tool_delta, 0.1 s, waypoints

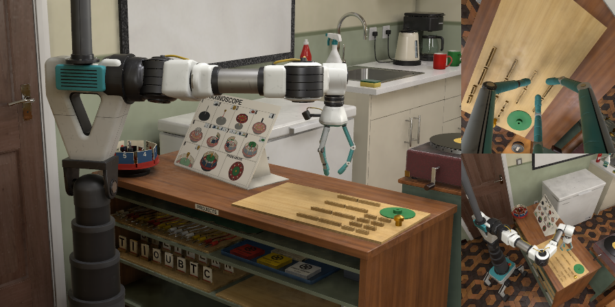R 306 610 2177, -1 100 0, 62 0 78, 39, tips 0 -26 199, 23 13 199, -22 13 199. Base. Camera 1543, 0 25 97, 100 0 0

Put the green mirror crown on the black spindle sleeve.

R414513505499499511499t500500500i500500500m500500500 B500501500
